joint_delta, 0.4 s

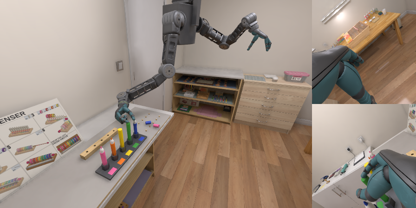R joints 8 12 126 65 68 -74 -29, 87 -741 164, 95 -10 -28, -10 -99 3, 16, tips 15 25 124, 19 69 125, 6 43 73, -10 40 66. L joints 50 39 -42 117 38 -97 49, 543 166 477, 0 0 -100, -100 0 0, 96, tips 15 12 123, 21 -106 124, 4 -106 125, -13 -107 122. Torso joints 729. Base. Camera 587 -1180 570, -53 73 -43, 81 59 -1

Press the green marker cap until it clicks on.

R517480497548486509525505t500497500i494503500m500500500r500500499 L502501501500502498499500 T499 B500500500
